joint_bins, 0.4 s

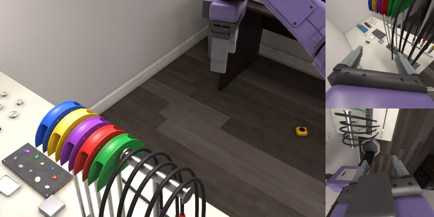R joints 165 -7 -29 59 136 150 88, 450 -313 1462, -3 6 -100, 18 -98 -7, 70. L joints 169 12 13 134 -46 28 156, 516 90 1198, 73 -52 -44, -68 -59 -42, 94. Torso joints 841. Camera 205 318 1916, 39 -64 -66, -85 -52 0

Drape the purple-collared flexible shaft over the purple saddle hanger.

119 140 149 146 193 62 120 144 129 128 128 129 128 128 128 255 128
